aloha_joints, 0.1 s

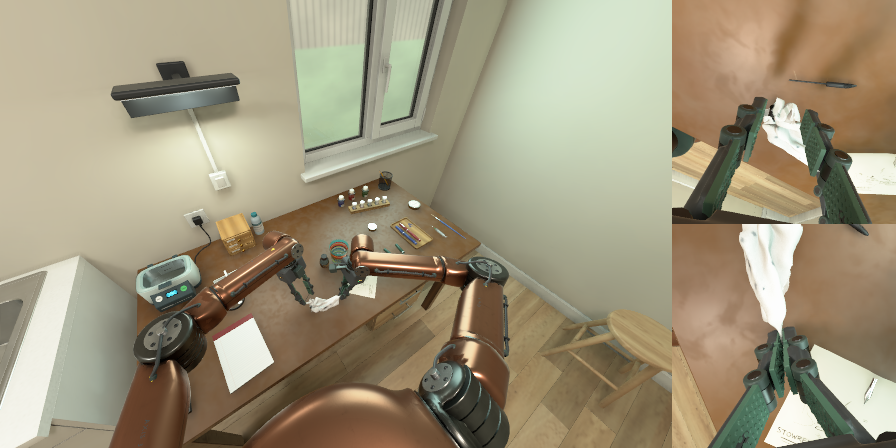R joints 34 74 -35 125 83 -78 -34, 500 -307 788, 2 25 -97, 100 -8 0, 1. L joints 93 9 -77 63 106 -83 -86, 564 -173 815, -30 -13 -94, 42 -91 -1, 40. Torso joints 322. Camera 135 -45 1626, 61 -38 -70, -53 -85 0
[1.616, 0.164, -1.338, 1.097, 1.843, -1.449, -1.501, 0.29, 0.591, 1.294, -0.616, 2.177, 1.440, -1.363, -0.586, 0.01, 0.322]

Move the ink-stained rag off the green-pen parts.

[1.620, 0.253, -1.379, 1.318, 1.787, -1.356, -1.240, 0.29, 0.591, 1.294, -0.617, 2.177, 1.439, -1.363, -0.587, 0.01, 0.322]
